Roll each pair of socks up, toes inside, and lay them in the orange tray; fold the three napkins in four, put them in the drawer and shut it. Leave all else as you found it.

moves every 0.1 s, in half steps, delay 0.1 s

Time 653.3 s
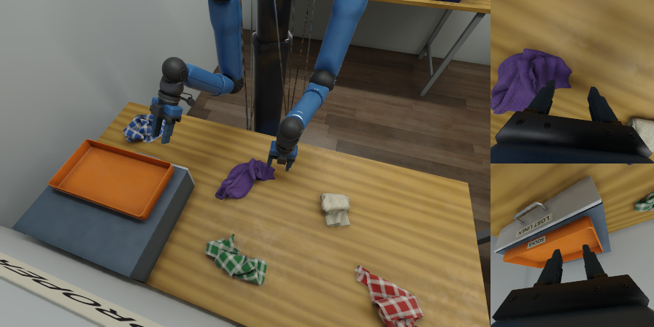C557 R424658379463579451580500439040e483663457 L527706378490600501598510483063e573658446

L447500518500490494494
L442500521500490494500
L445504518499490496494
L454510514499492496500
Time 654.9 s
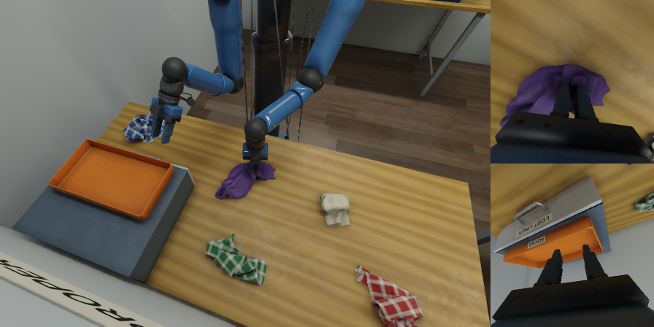C557 R424658380463579451580500439040e483663457 L505713384500600500600500494015e560653443

L498498501500500500497
hold
hold
L500500500
L498500499500500500497
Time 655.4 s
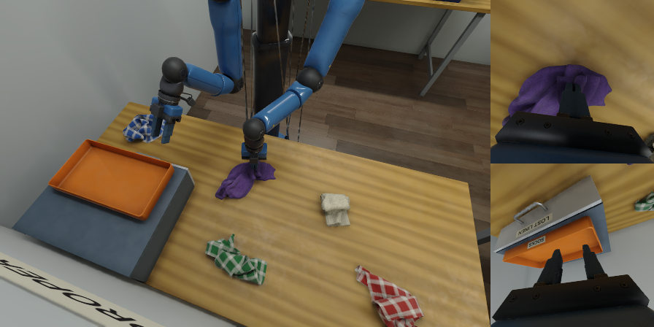C557 R424658380463579451580500439040e483663457 L504713384500600500600500494003e559653442

hold
L500500500
L502500501500500500504
hold
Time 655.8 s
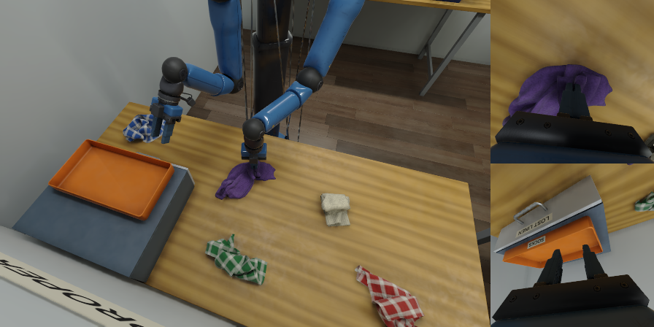C557 R424658379463579451580500439040e483663457 L504713384500600500600500494003e559653442

hold
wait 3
L500494500499500502500
L500484500
L501472498501500504500
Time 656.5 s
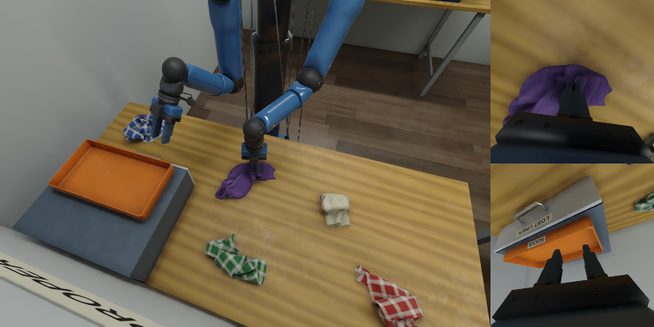C557 R424658379463579451580500439040e483663457 L504713384500600500600500494003e559653442

L501460498501500504500
L501448496500500506500
L502442494500500506500
L500440492502500507500
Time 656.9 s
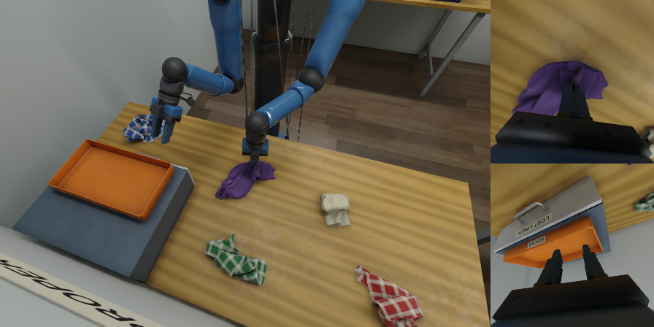C557 R424658379463579451580500439040e483663457 L504705384496600500600504494003e561654443

L499440489
L499442487501500504500
L498444485
L498448485501500502500
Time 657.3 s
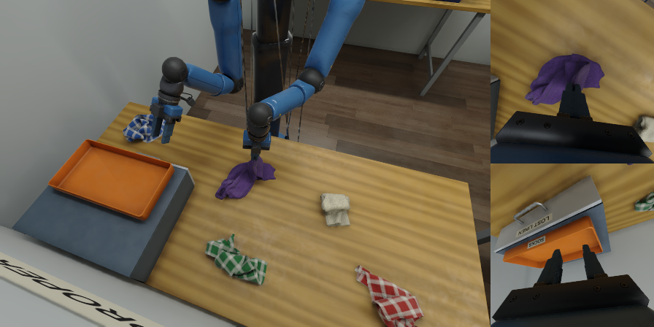C557 R424658379463579451580500439040e483663457 L504691381492600500599508494003e560652440

L498456485499500502500
L499470489499500502500
L498480493
hold
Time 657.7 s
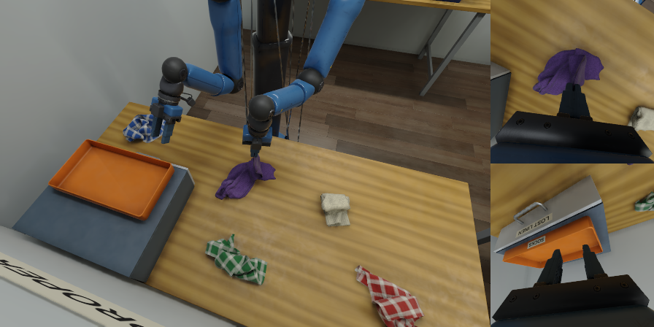C557 R424658379463579451580500439040e483663457 L504682378490599500599510494003e558650436

hold
hold
hold
hold
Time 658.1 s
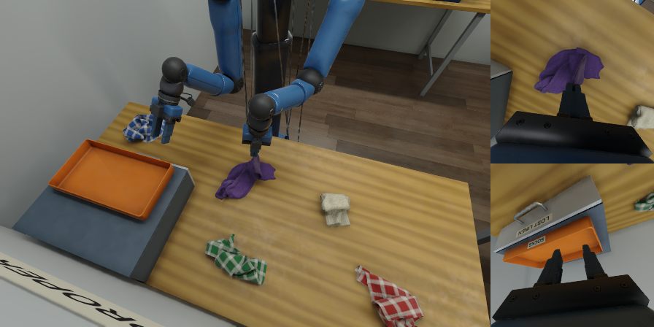C557 R424658379463579451580500439040e483663457 L504681378490599500599510494003e558650436

L498504499499498502500
L493508496499496502500
L486518492501492502500
L479526488501486504500
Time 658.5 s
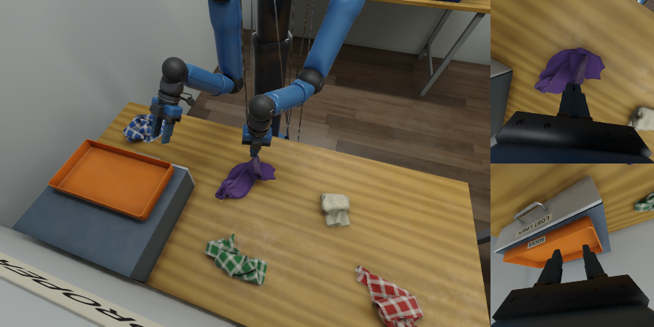C557 R424658379463579451580500439040e483663457 L503682378489599500599511495003e558650436

L473534484498484506500
L470538481498482506500
L472540482500482506500
L473542484500484506500
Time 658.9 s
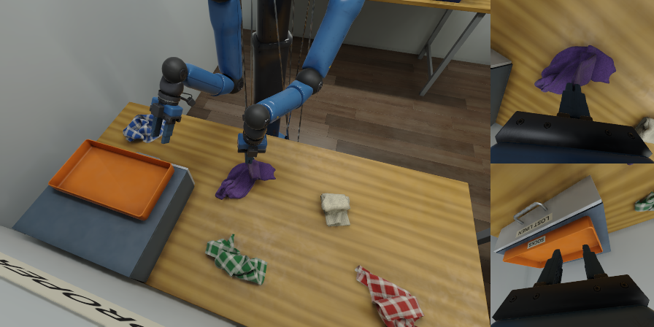C557 R424658379463579451580500439040e483663457 L497689374486599499599514507003e556648435

L479544488499486504500
L486544492499490504500
L501542498499496502500
L513540504
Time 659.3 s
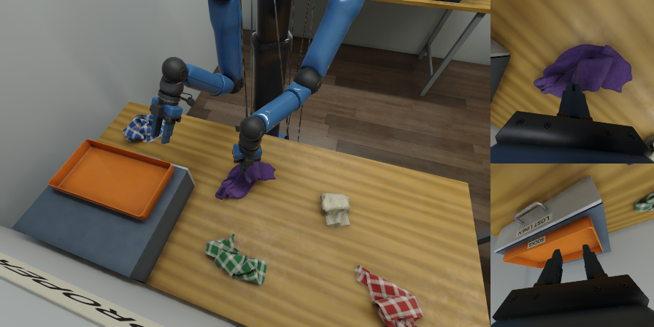C557 R424658379463579451580500439040e483663457 L493699371483598497597517517003e555647433

L526534510499504498500
L537526515499508498500
L545520517501508498500
L549518518501508496500
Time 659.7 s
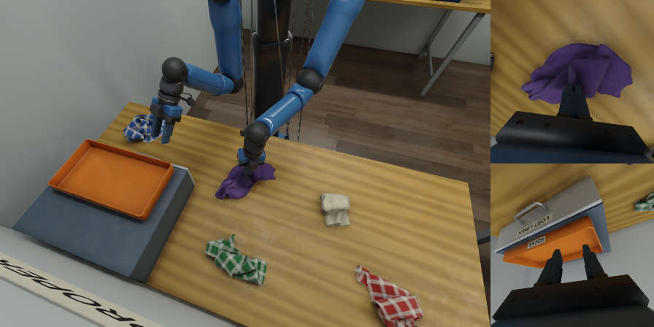C557 R424658379463579451580500439040e483663457 L498707373484599497598516514003e558650436

L549518516502510494500
L550518514502510494500
L549520512500510494500
L547520511500510494500
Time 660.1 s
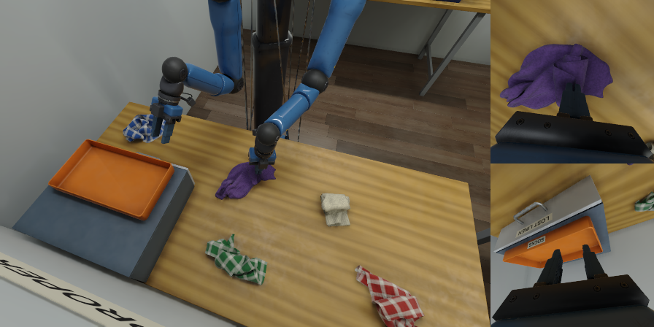C557 R424658380463579451580500439040e483663457 L509711377487599499599513508003e564654441

L543518508500508494500
L540518505500506494500
L532516503
L525512501501502498500
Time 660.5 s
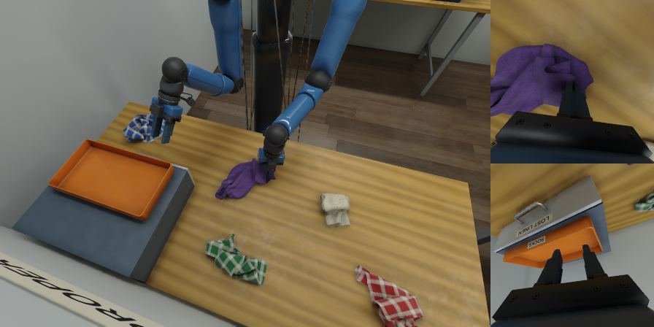C557 R424658380463579451580500439040e483663457 L518715379491600500600509501003e569657445

L515506500501500498500
L508504500501500498510
L504502501500500500505
L502498501500500500512
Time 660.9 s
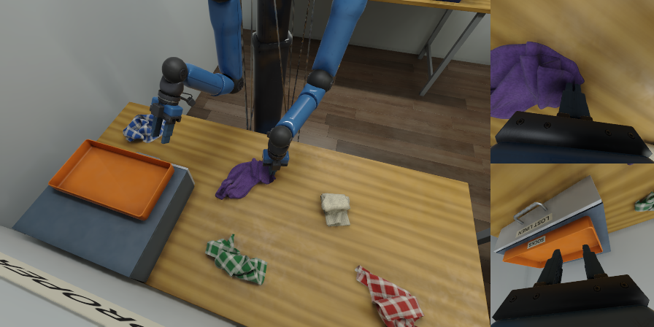C557 R424658379463579451580500439040e483663457 L522717379493600500600507501003e570657445

hold
L500496500500500500515
L498496499
L496496499500500500520
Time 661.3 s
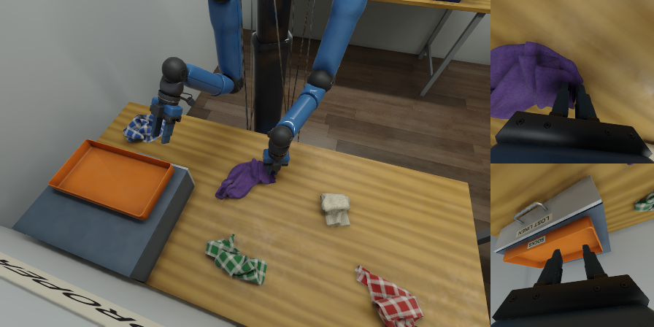C557 R424658379463579451580500439040e483663457 L522717379493600500600507501024e570657446

L496496501
L496496501500500500510
hold
L498498499
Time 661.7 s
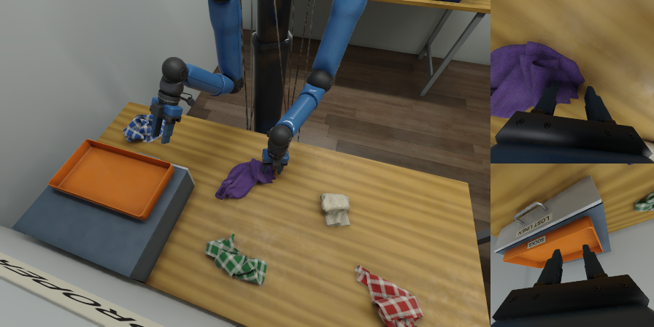C557 R424658379463579451580500439040e483663457 L522716379493600500600507501052e570657445

L498498499
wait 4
L501498498
L503498497500500500497
L506498493499500502500
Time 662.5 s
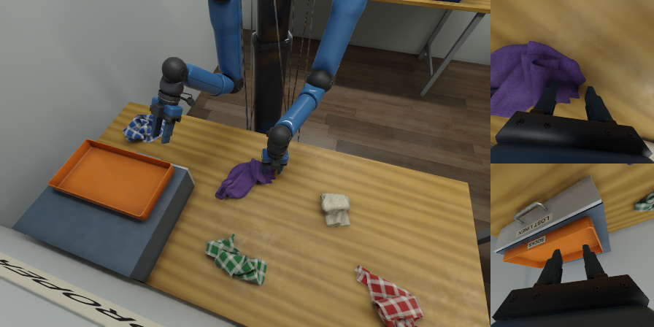C557 R424658379463579451580500439040e483663457 L521715378493600500600507501052e570657445

L507498491
L505504491
L502510494
L501510496
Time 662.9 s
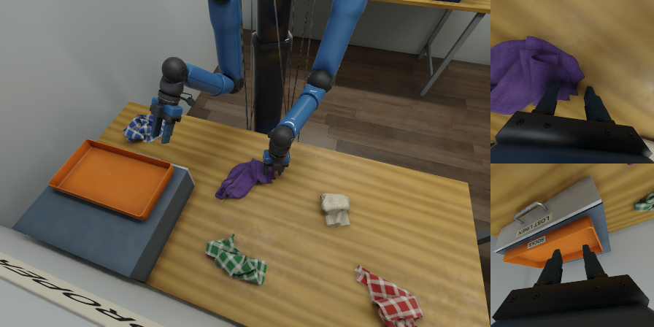C557 R424658379463579451580500439040e483663457 L522716377492600500600508501049e570657444

L501508498
hold
hold
hold
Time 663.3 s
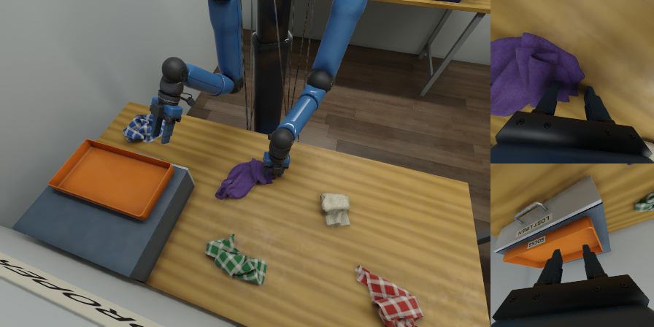C557 R424658379463579451580500439040e483663457 L522717376492600500600508501049e570657444

hold
L500506500
L500510500
L500512500
L500512500
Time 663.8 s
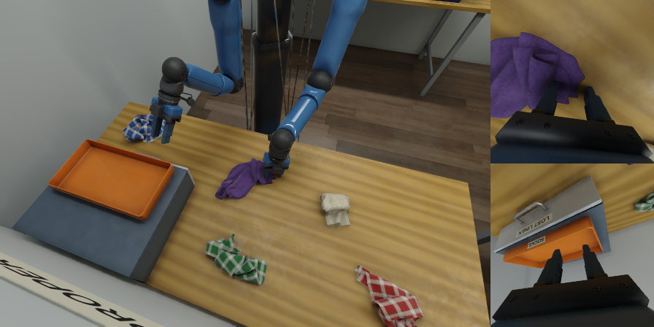C557 R424658379463579451580500439040e483663457 L522719376492600500600508501049e570657444

L500510500
L500508500499500502494
L498506501
L496506501
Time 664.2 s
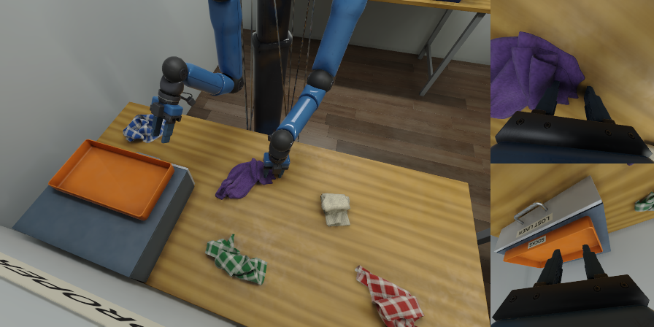C557 R424658380463579451580500439040e483663457 L523719376492600500600508501048e570656444

L492506500500500500494
L489504501
L491504502499500502494
L494504500
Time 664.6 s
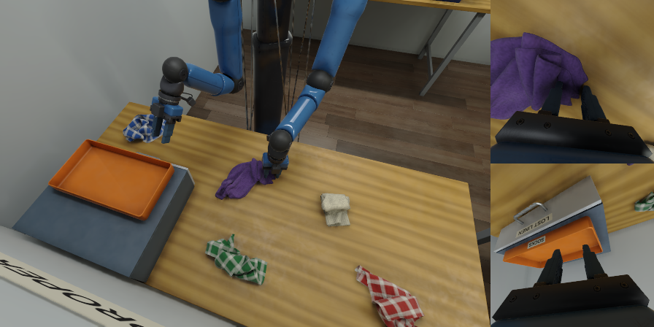C557 R424658380463579451580500439040e483663457 L521719376492600500600508500033e569656443

L496506501502498501495
L494506500
L496506501500500500495
L494506500
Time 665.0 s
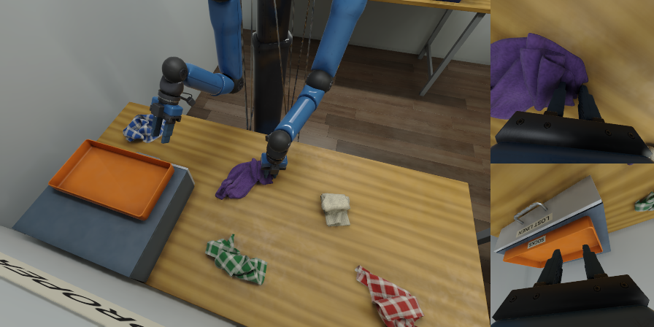C557 R424658380463579451580500439040e483663457 L520719376491600500600509501022e569656443

L496506501501500498495
L496506501
L496506501501500498495
L494506500
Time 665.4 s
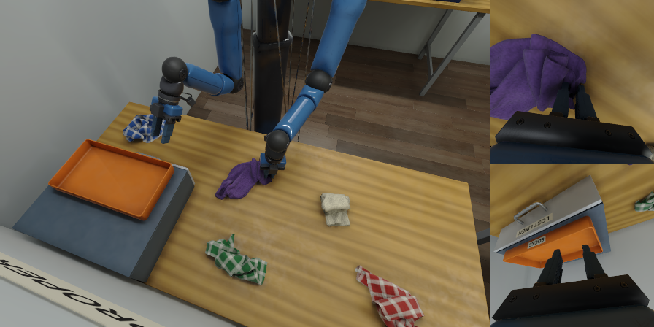C557 R424658380463579451580500439040e483663457 L518719376491600500600509501013e568656442

L496506501500500500496
L496506501
L498506501501500498497
hold
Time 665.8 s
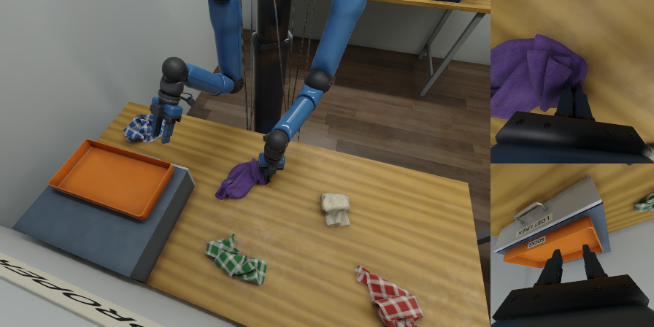C557 R424658380463579451580500439040e483663457 L517719376491600500600509501005e568655442

hold
hold
L499506502500500500497
L499506502500500500504
hold
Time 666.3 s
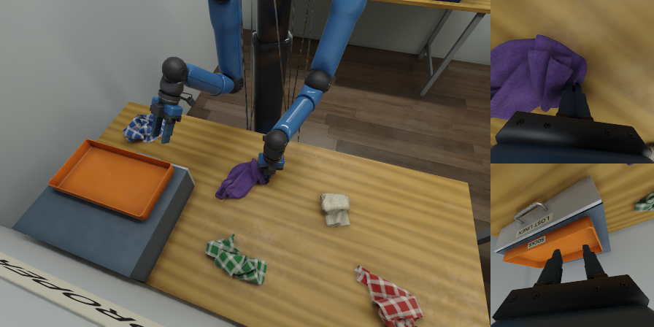C557 R424658380463579451580500439040e483663457 L517719376491600500600509501005e567655442

hold
hold
hold
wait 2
L500496500
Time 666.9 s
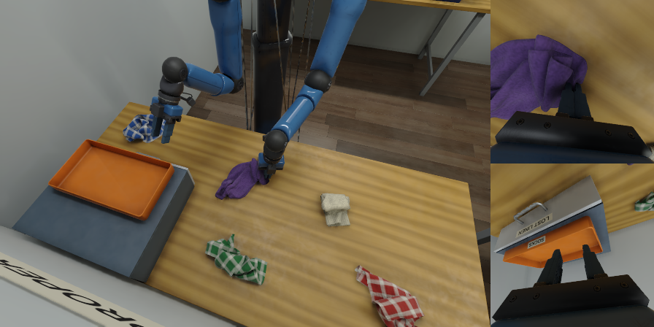C557 R424658380463579451580500439040e483663457 L517719376491600500600509501005e567655442

L498490501
L496476501
L494458498
L490444497
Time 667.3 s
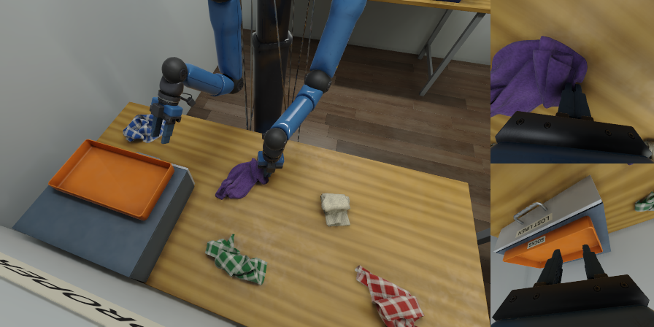C557 R424658379463579451580500439040e483663457 L516715376491600500600509501005e567655442

L488438497
L487438494
L486438492
L484438491
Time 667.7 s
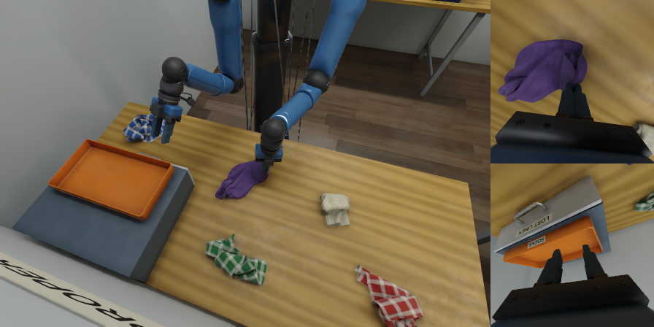C557 R424658380463579451580500439040e483663457 L514702375491600500600509501005e565654440

L485438494
L487444494
L489452495
L491466495
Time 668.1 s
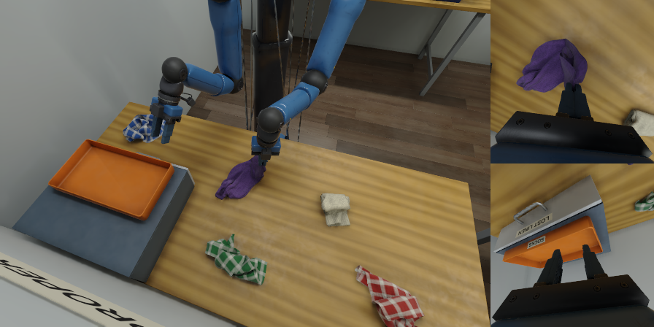C557 R424658379463579451580500439040e483663457 L511689373491600500600509501005e562652436

L495480496
hold
hold
hold
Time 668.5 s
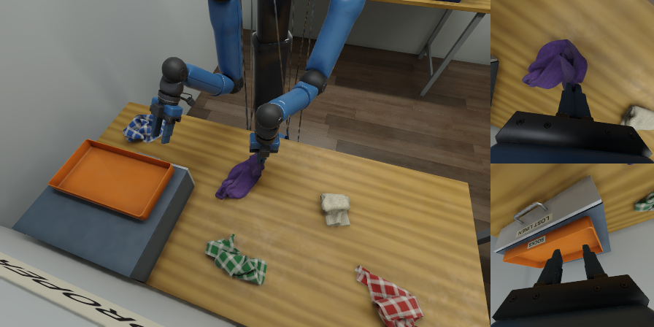C557 R424658379463579451580500439040e483663457 L510685373491600500600509501005e560650434

hold
hold
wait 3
L498492499493498502500
L493482496486494506500
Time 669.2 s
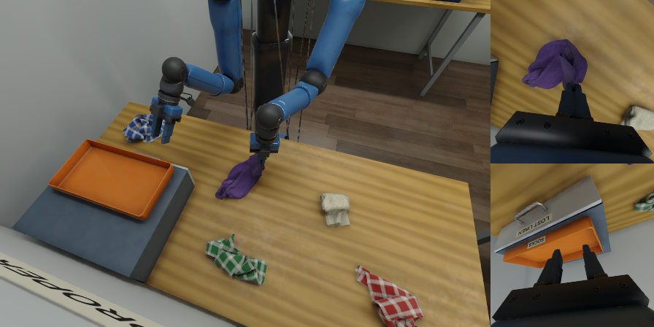C557 R424658379463579451580500439040e483663457 L510685373491600499600509501005e560650435

L486466492484490512500
L482452489483488514500
L477442485483486514500
L472434482483484514500
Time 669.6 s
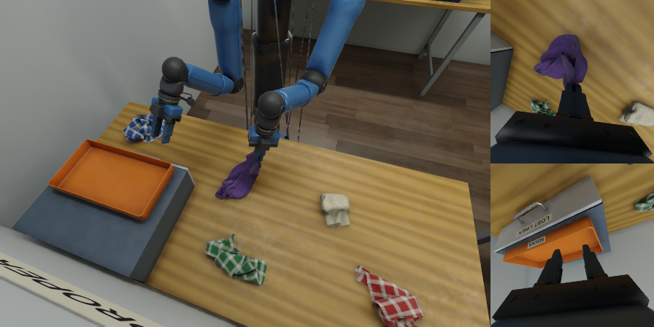C557 R424658380463579451580500439040e483663457 L507677371483598486598518507005e561651437

L472430482486482513500
L472430482488482513500
L473430480488484513500
L475432478488484513500
